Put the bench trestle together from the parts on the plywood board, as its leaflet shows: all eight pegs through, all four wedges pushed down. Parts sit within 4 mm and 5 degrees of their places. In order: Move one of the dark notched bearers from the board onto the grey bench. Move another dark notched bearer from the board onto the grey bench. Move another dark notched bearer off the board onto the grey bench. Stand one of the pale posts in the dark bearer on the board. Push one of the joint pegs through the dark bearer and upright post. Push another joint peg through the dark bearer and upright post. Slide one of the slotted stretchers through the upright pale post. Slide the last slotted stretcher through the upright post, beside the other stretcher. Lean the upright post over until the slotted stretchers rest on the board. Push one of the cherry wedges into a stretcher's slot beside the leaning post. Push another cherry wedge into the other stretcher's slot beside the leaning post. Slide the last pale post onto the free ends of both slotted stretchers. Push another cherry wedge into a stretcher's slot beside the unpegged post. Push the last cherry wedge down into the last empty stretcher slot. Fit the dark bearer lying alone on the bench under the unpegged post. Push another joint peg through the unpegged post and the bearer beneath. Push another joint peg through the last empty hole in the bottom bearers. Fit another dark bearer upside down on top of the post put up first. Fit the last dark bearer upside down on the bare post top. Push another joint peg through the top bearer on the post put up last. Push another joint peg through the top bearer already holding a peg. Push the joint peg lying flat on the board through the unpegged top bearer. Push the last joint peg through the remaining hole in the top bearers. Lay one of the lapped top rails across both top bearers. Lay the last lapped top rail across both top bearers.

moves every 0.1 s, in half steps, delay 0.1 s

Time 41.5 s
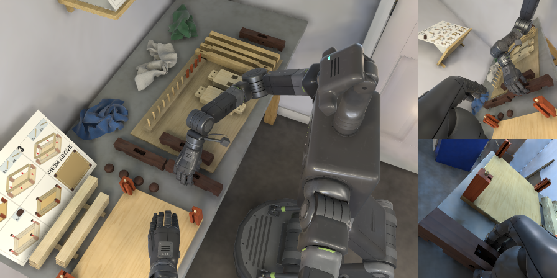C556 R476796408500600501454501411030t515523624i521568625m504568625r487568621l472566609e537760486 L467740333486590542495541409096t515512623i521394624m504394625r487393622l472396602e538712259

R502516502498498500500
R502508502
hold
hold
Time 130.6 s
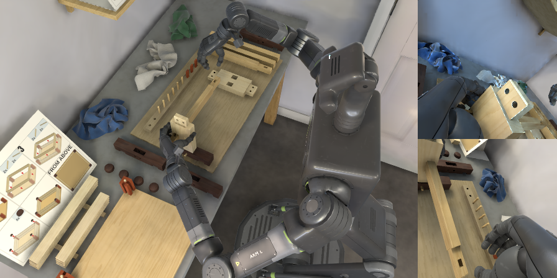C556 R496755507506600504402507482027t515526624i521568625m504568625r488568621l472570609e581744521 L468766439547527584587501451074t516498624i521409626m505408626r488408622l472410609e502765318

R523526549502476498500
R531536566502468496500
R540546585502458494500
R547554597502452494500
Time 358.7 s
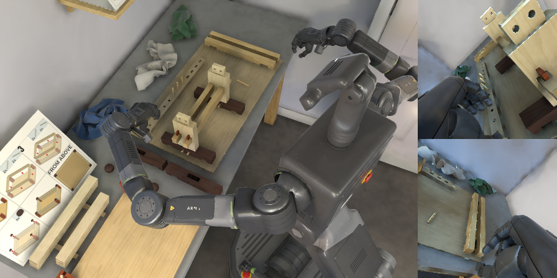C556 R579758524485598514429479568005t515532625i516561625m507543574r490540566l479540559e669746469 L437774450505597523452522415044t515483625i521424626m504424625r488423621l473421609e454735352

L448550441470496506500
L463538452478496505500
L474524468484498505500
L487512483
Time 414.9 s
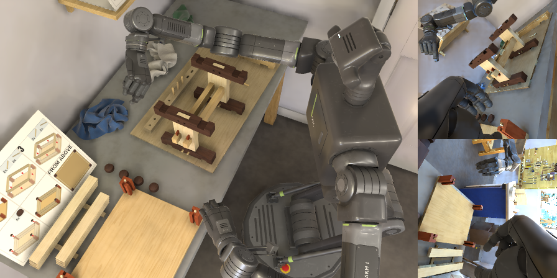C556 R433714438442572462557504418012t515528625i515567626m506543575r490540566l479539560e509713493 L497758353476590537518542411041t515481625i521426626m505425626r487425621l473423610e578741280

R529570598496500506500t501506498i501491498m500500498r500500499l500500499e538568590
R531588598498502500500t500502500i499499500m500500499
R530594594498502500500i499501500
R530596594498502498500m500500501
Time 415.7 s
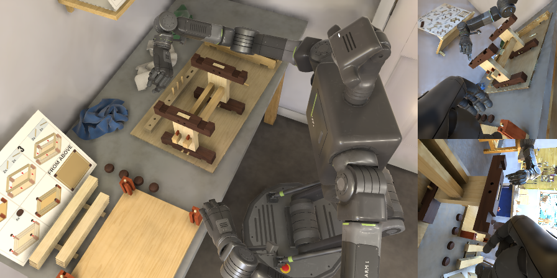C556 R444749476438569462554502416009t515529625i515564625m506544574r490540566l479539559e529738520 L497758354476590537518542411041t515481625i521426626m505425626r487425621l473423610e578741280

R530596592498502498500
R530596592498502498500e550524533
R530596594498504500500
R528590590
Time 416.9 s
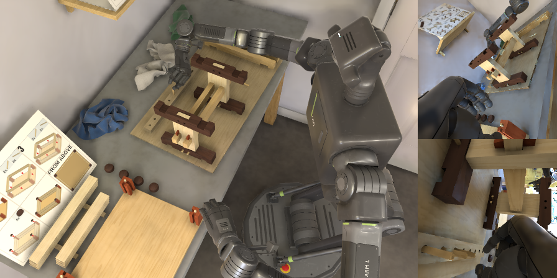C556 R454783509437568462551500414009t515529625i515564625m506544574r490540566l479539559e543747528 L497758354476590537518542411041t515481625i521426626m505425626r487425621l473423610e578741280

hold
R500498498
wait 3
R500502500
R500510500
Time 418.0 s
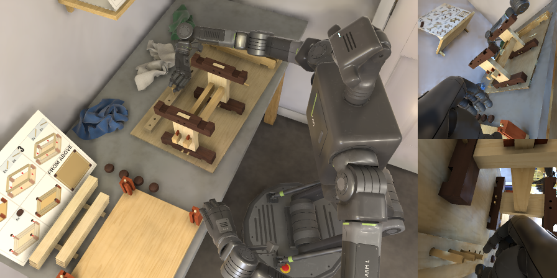C556 R454788508437568462551500414009t515529625i515564625m506544574r490540566l479539559e542749527 L497758354476590537518542411041t515481625i521426626m505425626r487425621l473423610e578741280

R502506500
hold
R502498500
hold
hold
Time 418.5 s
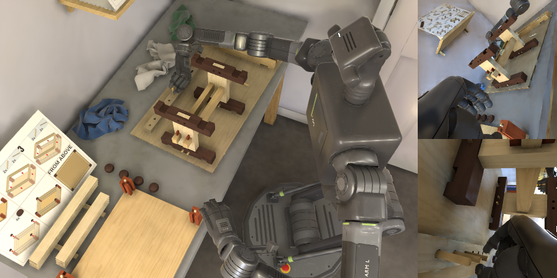C556 R454789508437568463551500414009t515529625i515564625m506544574r490540566l479539559e542749527 L497758354476590537518542411041t515481625i521426626m505425626r487425621l473423610e578741280

Rt500506500i500496500
hold
Rt500506500i501495500
Rt500505500i501495500
Rt500505500i501495500
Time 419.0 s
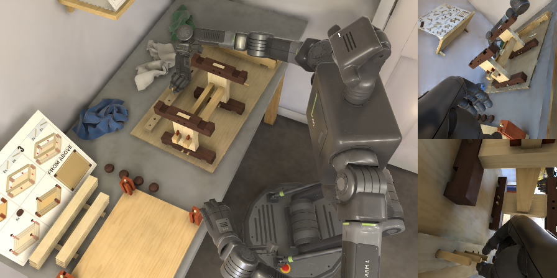C556 R454789508437568462551500414001t515536625i516559625m506544574r490540566l479539559e542749527 L497758354476590537518542411041t515481625i521426626m505425626r487425621l473423610e578741280

Rt500505500i500495500
Rt500504499i500497499r500500499
Rt501508497i501492497m500500497r500500497l500500498
Rt501509496i501491496l501500497
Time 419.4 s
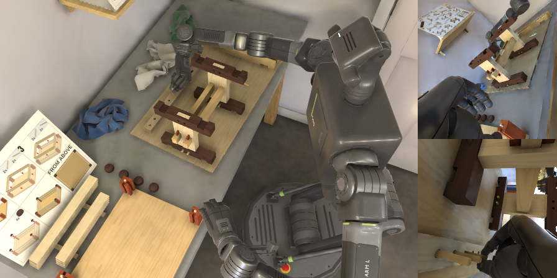C556 R454789508437568462551500414000t515538625i516557626m506544574r490540566l479539559e542749527 L497758354476590537518542411041t515481625i521426626m505425626r487425621l473423610e578741280

Rt501511497i502490497m500500497r500500497
Rm500500497r500500497l501501497
Rt501510497m500500497r500500497
Rm500500497r500500497l500500498
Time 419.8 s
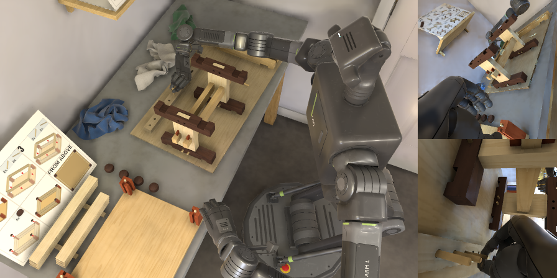C556 R454789508437568462551500414000t515539625i516557626m506544570r490540562l479540555e542749527 L497758354476590537518542411041t515481625i521426626m505425626r487425621l473423610e578741280

Rm500500497r500500497l500500498
R500494500
R500486500m500500497r500501498l500501498
R500476500
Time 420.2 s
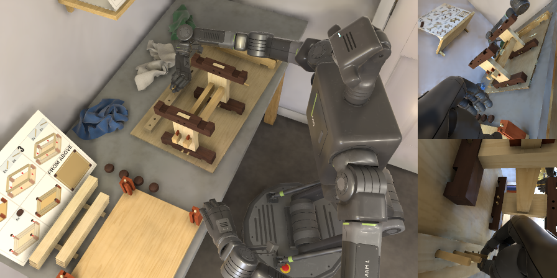C556 R454788508437568462551500414000t515539625i517557626m506544567r490540559l479540553e542749527 L497758354476590537518542411041t515481625i521426626m505425626r487425621l473423610e578741280

R502466500m500500497r500501498
R502458500498502498500
R502452504496506496500m500501498r499501499l500501499
R503450514489514491500
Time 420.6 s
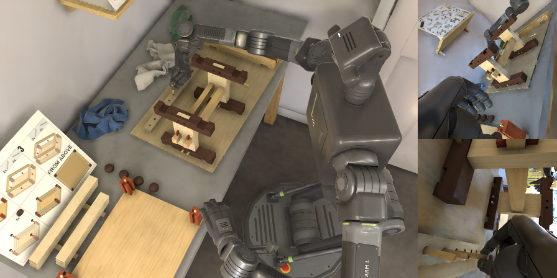C556 R454782508437568462551499414000t515539625i517557626m506544563r490541557l479541552e543747529 L497758354476590537518542411041t515481625i521426626m505425626r487425621l473423610e578741280

R506448526483522487500e513482519
R508448536477530480500r500502499
R509446543470538474500
R509446549468542470500
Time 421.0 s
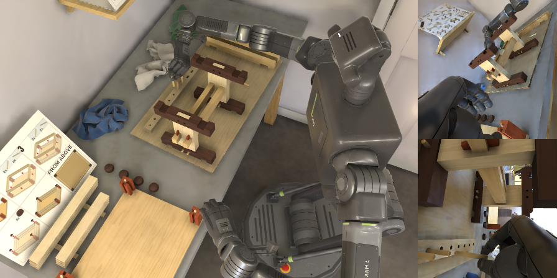C556 R455772514439571464535484408000t515539625i517557626m506545563r490542556l478542551e546744532 L497758354476590537518542411041t515481625i521426626m505425626r487425621l473423610e578741280

R510446551466544470500
R510446551466544472500
R511446549466544472500
R510446551468544470500
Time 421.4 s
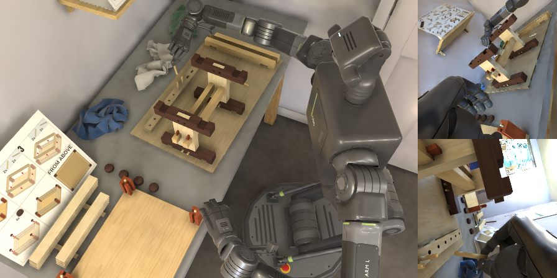C556 R457762524443575465501458409000t515539625i517557626m506545563r490543556l478542551e552741537 L497758354476590537518542411041t515481625i521426626m505425626r487425621l473423610e578741280

R510446551468542470500
R509446549468542470500e538474525
R509446549468544472500
R510446551466544470500
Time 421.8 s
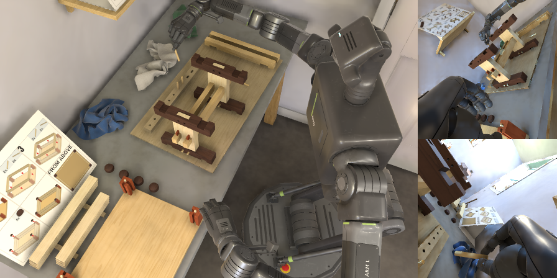C556 R459752534449578464466443425000t515539625i517557626m506545563r490543556l478542551e559737542 L497758354476590537518542411041t515481625i521426626m505425626r487425621l473423610e578741280

R510446551466544470500
R511448549466544470500
R513454545468544470500
R519460541468544472500
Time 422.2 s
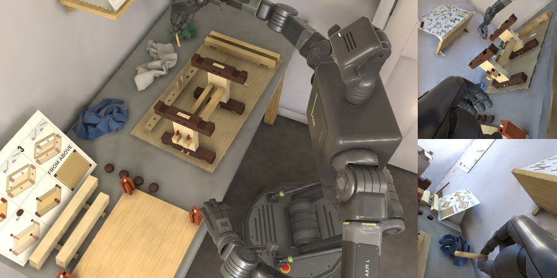C556 R461742544454580461436439453000t515539625i517557626m506545563r490543556l478542551e566731546 L497758354476590537518542411041t515481625i521426626m505425626r487425621l473423610e578741280

R524470532468544472500t502509497
R534482524468544470500
R537490516468544470500
R539496509468542470500e571368505
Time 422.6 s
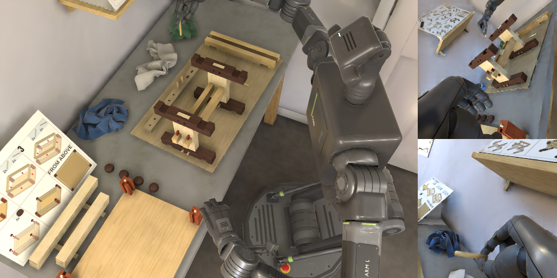C556 R467737550458579456415448489000t515539625i517557626m506545563r490543556l478542551e581715550 L498758354476590537518542411041t515481625i521426626m505425626r487425621l473423610e578741280

R541498509468544470500e556392496
R543498511466546470500e552428492
R543500511468544470500e547440489
R543502511468542470500e539446487
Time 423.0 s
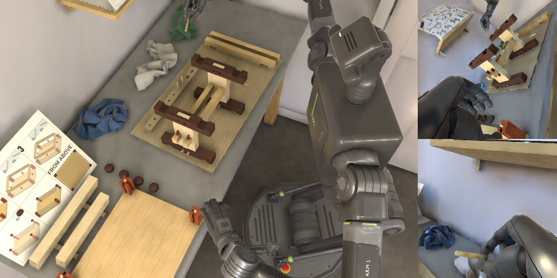C556 R475737552460577451409468525000t515539625i517557626m506545563r490543556l478542551e591698549 L498758354476590537518542411041t515481625i521426626m505425626r487425621l473423610e578741280

R545500507468542472500e537442483
R550502493472536474500e539440479
R556506472477530480500e545444477
R564512445485520485500e558456474
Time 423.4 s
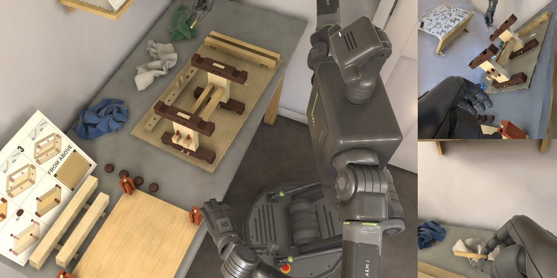C556 R484737553460574446415492553000t515539625i517557626m506545563r490543556l478542551e599687545 L498758354476590537518542411041t515481625i521426626m505425626r487425621l473423610e578741280

R573516423491512491500e572466471
R580520406e574470467
R581520400e570462461
R572526405e552462462
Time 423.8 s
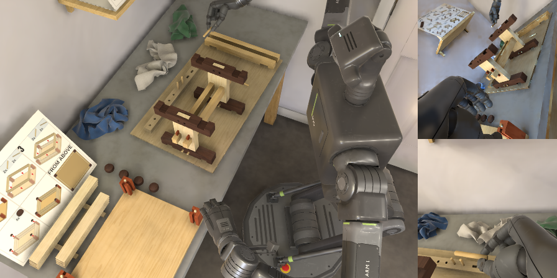C556 R499741538459573446420500560000t515539625i517557626m506545563r490543556l478542551e613679538 L498758354476590537518542411041t515481625i521426626m505425626r487425621l473423610e578741280

R558532416e532468470
R536534439e511480483
R517532459
R502526478
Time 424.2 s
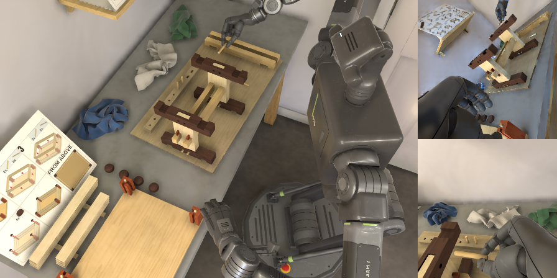C556 R510747523459573446420500560000t515539625i517557626m506545563r490543556l478542551e616674534 L498758354476590537518542411041t515481625i521426626m505425626r487425621l473423610e578741280

R497518488
R496510496
hold
hold
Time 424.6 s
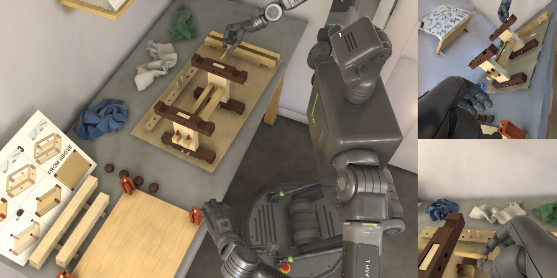C556 R510750521460573445419500559000t515539625i517557626m506545563r490543556l478542551e615674535 L498758354476590537518542411041t515481625i521426626m505425626r487425621l473423610e578741280

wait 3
R496500500
R494500500
hold
hold
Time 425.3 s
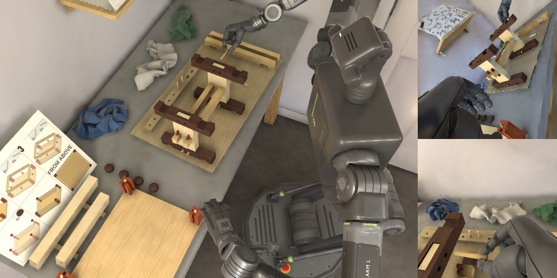C556 R510750521460573445419500559000t515539625i517557626m506545563r490543556l478542551e614674535 L498758354476590537518542411041t515481625i521426626m505425626r487425621l473423610e578741280

hold
R498500498
R498500496
R495502492500498500500
R493502490
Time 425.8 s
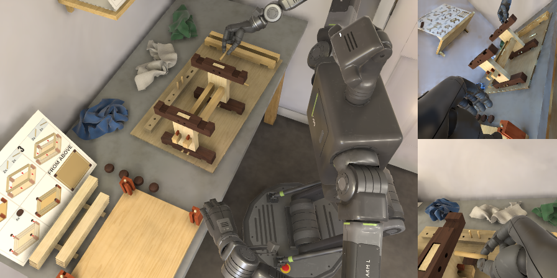C556 R510751520460573445419500559000t515539625i517557626m506545563r490543556l478542551e613674535 L498758354476590537518542411041t515481625i521426626m505425626r487425621l473423610e578741280

R493502490500496500500
R493502490
R493504490502496500500
R491504489
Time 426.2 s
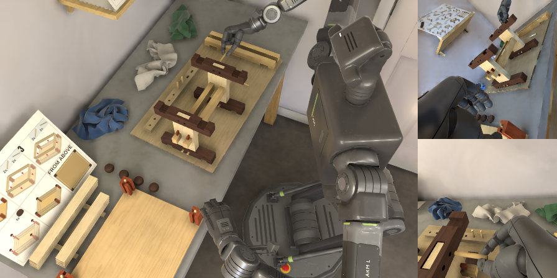C556 R509751518461574444418500557000t515539625i517557626m506545563r490543556l478542551e612674536 L498758354476590537518542411041t515481625i521426626m505425626r487425621l473423610e578741280

R493502488500496498500
R493500492
R496500494500500500500
R496500496t503509497i501489496
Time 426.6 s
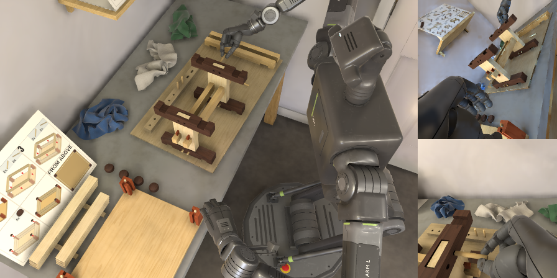C556 R508752517462574444417500556000t515539625i517557626m506545563r490543556l478542551e610673536 L498758354476590537518542411041t515481625i521426626m505425626r487425621l473423610e578741280

R496500494
hold
R496500494
R495498492
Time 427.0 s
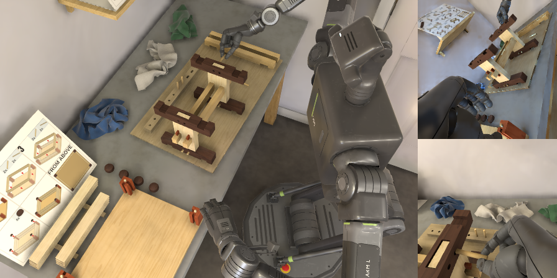C556 R508752516462574444417500556000t516538625i516556626m506545563r490543556l478542551e609672536 L498758354476590537518542411041t515481625i521426626m505425626r487425621l473423610e578741280

R493498490
R491498489t501508498i501491497
R491500487t501509498
R500500502t501510497i501490496
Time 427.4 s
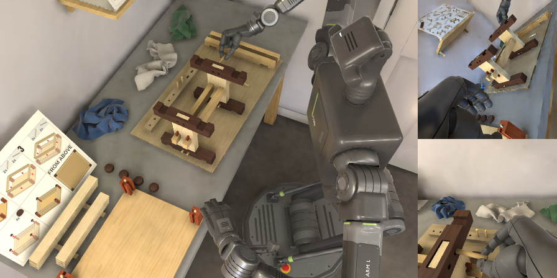C556 R507752515462574444417500556000t516538625i516556626m506545563r490543556l478542551e606670536 L498758354476590537518542411041t515481625i521426626m505425626r487425621l473423610e578741280

Rt502510497i502490497
Rt500507497i501494498
hold
hold
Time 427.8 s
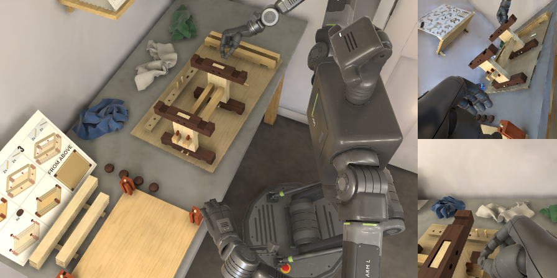C556 R507752515462574444417500556000t516542624i517552625m506545563r490543556l478542551e608671536 L498758354476590537518542411041t515481625i521426626m505425626r487425621l473423610e578741280

Rt500507498
hold
Rt499503499i500498499m500500501r500500501
Rt499502499i500499500m500499503r500499502l501499502
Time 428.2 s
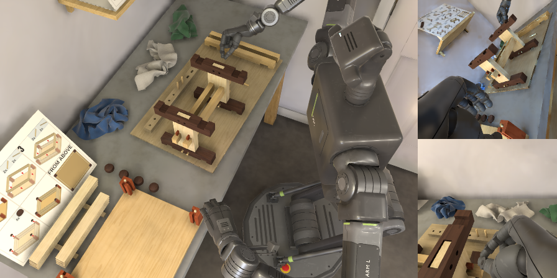C556 R507752515462574444417500556000t516541624i517553625m506545563r490543556l478542551e608671536 L498758354476590537518542411041t515481625i521426626m505425626r487425621l473423610e578741280

Rt500502499m500499504r500499503l501499503
Rr500499503
Rm500500502
Rl500500501
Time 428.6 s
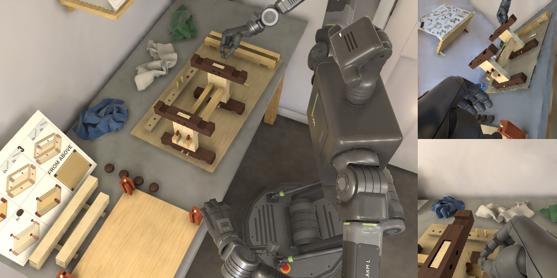C556 R507752515462574444417500556000t515541624i516553625m506544567r490542559l479541554e608671536 L498758354476590537518542411041t515481625i521426626m505425626r487425621l473423610e578741280

Rt500503499i500497499m500500501r500500501
Rt500501500i500502500
Rt499487503i498517503m500500502
Rt499470503i497530503m500499503r500500502l500499501
Rt501459501i498543499m500500505l501499503
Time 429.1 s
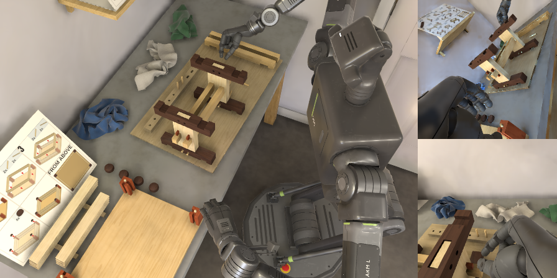C556 R507752515462574444417500556014t514528627i515570628m506544569r490542561l478540555e608671536 L498758354476590537518542411041t515481625i521426626m505425626r487425621l473423610e578741280

Rt501465498i499529497m500500505r500501503l501498503
Rt501476496i502520496m500500502r500500502l501499503
Rt500487496i502510497m500500501r500500502l500500502
Rt500493498m500500501
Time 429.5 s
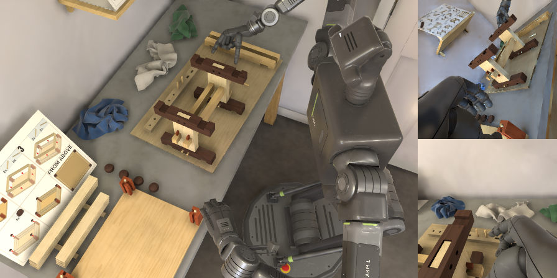C556 R507752515462574444417500556068t516491624i515604624m506543573r490542564l479539558e608671536 L498758354476590537518542411041t515481625i521426626m505425626r487425621l473423610e578741280

Rr500499501l500500501
Rl500500501
Rr500499501
Rt500501500i500499500r500499501
R498510498502498498500t499506501i499494500
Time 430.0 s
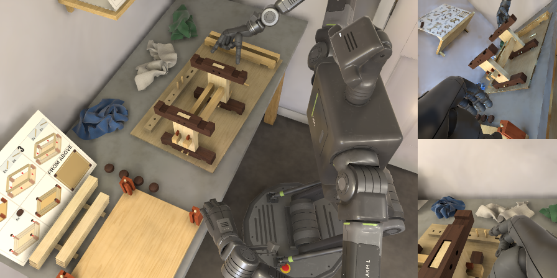C556 R507752515462574444417500556070t515488623i516602625m506544574r490541565l479539560e608671536 L498758354476590537518542411041t515481625i521426626m505425626r487425621l473423610e578741280

R500528498506494498500t499512501i499490500
R504558494510490495500t500514501i500492499
R509586491515488491500t500512495i500490490
R513610489519484489500t500512489i501488484
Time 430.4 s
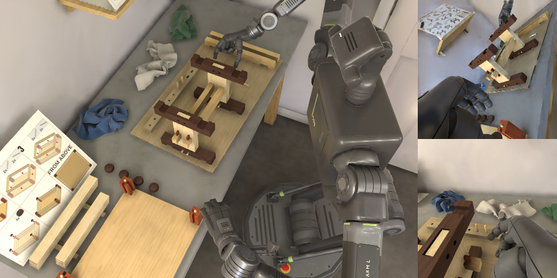C556 R509762515468578447414499551046t515504624i515587623m506544574r490540566l479539560e601673538 L498758354476590537518542411041t515481625i521426626m505425626r487425621l473423610e578741280

R513626487523482486500t501512483i501490484
R513628487523480488500t501510487i501491491e404550531
R513618489521482489500t501511493i501490498e418560526
R514592493517486491500t501510498i502489500e445556520
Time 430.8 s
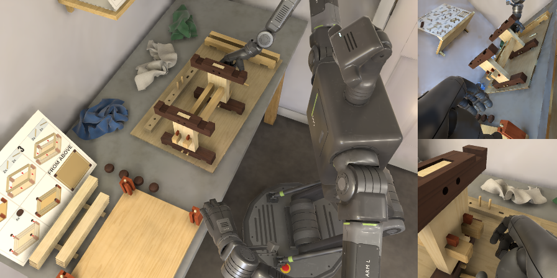C556 R512786513480588456408500540025t516518607i517573608m506544574r490540566l479539560e583681544 L498758354476590537518542411041t515481625i521426626m505425626r487425621l473423610e578741280

R512564493514492493500t501511499i501495500
R504532496508496497500t500507500i500497500
R502512498t499499499i500496498m500500499r500500499l500500499
Rt500494500i500497500m500500499r499500500l501500500
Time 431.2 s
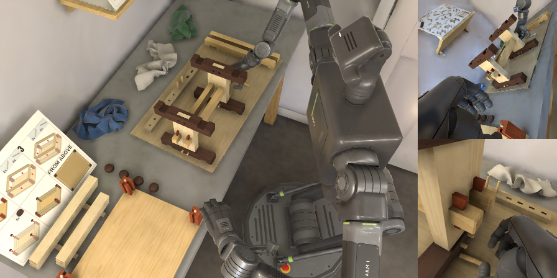C556 R513796512485591460407500536012t517528607i517566608m506544574r490540566l479539560e578687546 L498758354476590537518542411041t515481625i521426626m505425626r487425621l473423610e578741280

Rt501500500m500500501
Rm500500501r500500501
Rt500504500
Rt500503499i501496499m500500499
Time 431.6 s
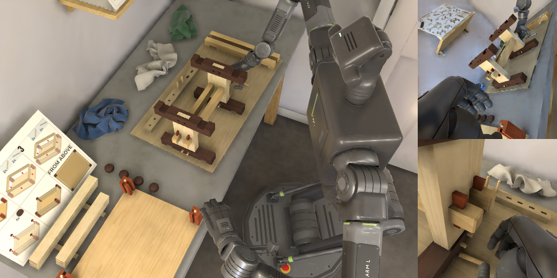C556 R514796512485591460407500536011t517528607i518564608m506543574r490540566l479539560e578687546 L498758354476590537518542411041t515481625i521426626m505425626r487425621l473423610e578741280

Rt500500499i500500499m500501500
R500500498t500501500i500501500m500501500
Rm500500501
hold
R500498500
hold
Rm500500499
R498502500
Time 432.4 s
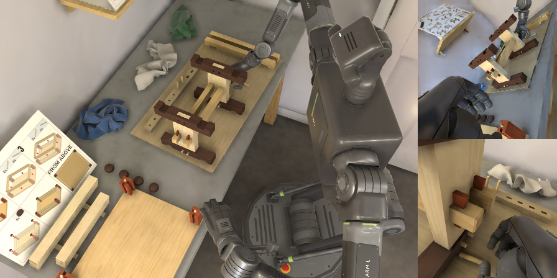C556 R514796512485591460407500536009t517530606i518564608m506544575r490540566l479539560e578687546 L498758354476590537518542411041t515481625i521426626m505425626r487425621l473423610e578741280

R498506500
R498512500
R498518500
R498522500
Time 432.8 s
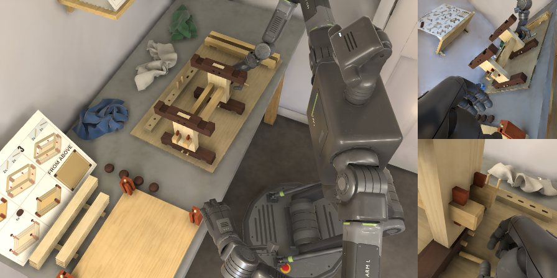C556 R514798512485591460407500536009t517529606i518564608m506544574r490540566l479539560e578690546 L498758354476590537518542411041t515481625i521426626m505425626r487425621l473423610e578741280

R498524500
R500522498
R500518500
R498512500
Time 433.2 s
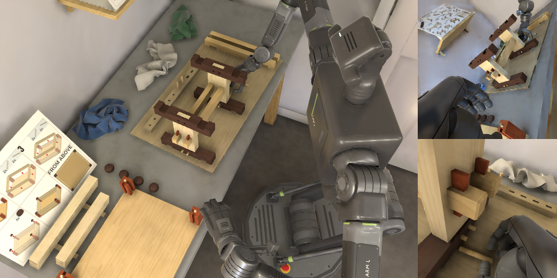C556 R514802512485591460407500536009t517529606i518564608m506544574r490540566l479539560e578695548 L498758354476590537518542411041t515481625i521426626m505425626r487425621l473423610e578741280

R498508500
hold
hold
hold
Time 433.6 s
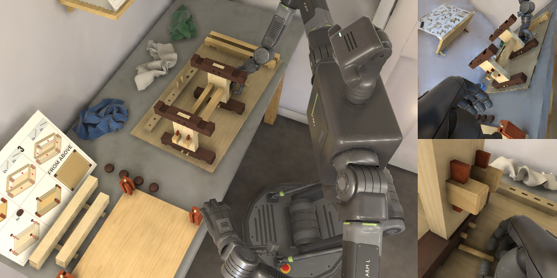C556 R514804512485591461407500536009t517529606i518564608m506544574r490540566l479539560e578696548 L498758354476590537518542411041t515481625i521426626m505425626r487425621l473423610e578741280

hold
R500500498
hold
R498502498
R498502500
hold
R500502500
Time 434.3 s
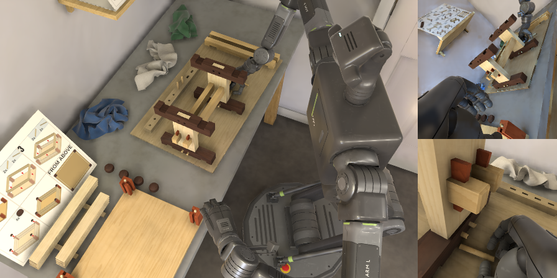C556 R514804512485591460407500536009t517529606i518564608m506544574r490540566l479539560e578697548 L498758354476590537518542411041t515481625i521426626m505425626r487425621l473423610e578741280

hold
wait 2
Rt500504500i500496500
Rt500505500i500495500
Ri500495500
